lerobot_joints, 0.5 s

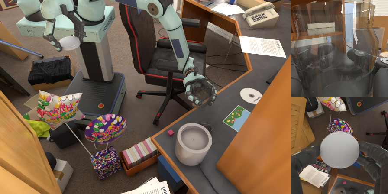R joints -43 57 17 65 -54 93 -117, 481 261 354, 0 0 -100, -89 45 0, 73, tips 0 -49 176, 15 47 178, -15 46 178. L joints 62 65 -21 79 104 103 -101, 491 854 109, 94 35 1, 35 -94 0, 30, tips 0 28 174, 15 -24 175, -15 -24 175. Torso joints 533. Camera 1096 691 780, -65 -12 -75, -18 98 -1
{"right_j1.pos": -43.1, "right_j2.pos": 57.2, "right_j3.pos": 17.3, "right_j4.pos": 65.0, "right_j5.pos": -54.3, "right_j6.pos": 93.1, "right_j7.pos": -116.5, "right_grip.pos": 48, "right_thumb_x.pos": 0.0, "right_thumb_y.pos": -49.1, "right_thumb_z.pos": 176.0, "right_index_x.pos": 15.2, "right_index_y.pos": 47.1, "right_index_z.pos": 177.9, "right_middle_x.pos": -15.2, "right_middle_y.pos": 45.8, "right_middle_z.pos": 178.1, "left_j1.pos": 61.8, "left_j2.pos": 64.8, "left_j3.pos": -20.9, "left_j4.pos": 78.5, "left_j5.pos": 103.8, "left_j6.pos": 102.7, "left_j7.pos": -100.9, "left_grip.pos": 19, "left_thumb_x.pos": 0.0, "left_thumb_y.pos": 28.0, "left_thumb_z.pos": 174.3, "left_index_x.pos": 15.2, "left_index_y.pos": -24.1, "left_index_z.pos": 175.2, "left_middle_x.pos": -15.2, "left_middle_y.pos": -24.0, "left_middle_z.pos": 175.4, "t1.pos": 532.7}

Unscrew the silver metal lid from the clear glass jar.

{"right_j1.pos": -43.1, "right_j2.pos": 57.1, "right_j3.pos": 17.3, "right_j4.pos": 65.1, "right_j5.pos": -54.3, "right_j6.pos": 93.1, "right_j7.pos": -116.5, "right_grip.pos": 38, "right_thumb_x.pos": 0.0, "right_thumb_y.pos": -14.9, "right_thumb_z.pos": 168.1, "right_index_x.pos": 15.2, "right_index_y.pos": 20.1, "right_index_z.pos": 172.8, "right_middle_x.pos": -15.2, "right_middle_y.pos": 19.0, "right_middle_z.pos": 172.9, "left_j1.pos": 63.6, "left_j2.pos": 71.4, "left_j3.pos": -18.5, "left_j4.pos": 64.5, "left_j5.pos": 121.1, "left_j6.pos": 87.4, "left_j7.pos": -93.2, "left_grip.pos": 10, "left_thumb_x.pos": 0.0, "left_thumb_y.pos": -1.9, "left_thumb_z.pos": 161.4, "left_index_x.pos": 15.2, "left_index_y.pos": -9.5, "left_index_z.pos": 172.0, "left_middle_x.pos": -15.2, "left_middle_y.pos": -8.2, "left_middle_z.pos": 171.5, "t1.pos": 532.9}
